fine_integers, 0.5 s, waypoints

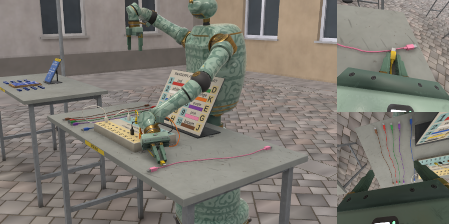R 417 -187 1233, 0 0 -100, -35 94 0, 110. L 494 649 868, -4 84 -54, 100 3 -2, 14. Base. Camera 851 1951 1395, -28 -93 -24, -96 29 -1
41744,-18706,123347,-5518,30881,18,11000,49394,64905,86752,-15864,-16260,-8502,1445,0,0,0

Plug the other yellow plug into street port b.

41679,-18649,123337,-5382,30885,21,11000,49692,63694,88990,-15872,-16265,-8510,0,-5,-1,-4
